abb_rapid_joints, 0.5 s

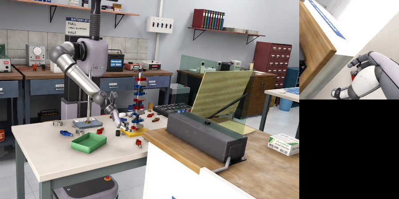R joints 96 36 47 85 37 4 17, 622 -49 127, 38 90 -21, 48 -39 -78, 38, tips 13 5 104, 13 73 105, 6 37 63, -8 34 55. Torso joints 811. Base. Camera 1639 -750 586, -76 59 -26, 59 80 10
MoveAbsJ [96.4,36.0,47.0,85.2,37.0,3.7,16.7], vmax, fine, tool0;
g_MoveTo 38.1;
Set_thumb [13.2,4.5,104.4];
Set_index [12.9,73.4,105.4];
Set_middle [5.5,37.0,62.6];
Set_ring [-8.3,33.6,55.2];
Set_torso [811.4];
Set_base [0.0,0.0,0.0];

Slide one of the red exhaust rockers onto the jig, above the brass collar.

MoveAbsJ [96.5,24.5,41.7,72.4,11.1,-12.2,-25.5], vmax, fine, tool0;
g_MoveTo 38.0;
Set_thumb [13.2,4.6,104.4];
Set_index [12.9,73.6,105.4];
Set_middle [5.6,37.1,61.8];
Set_ring [-8.4,34.3,54.8];
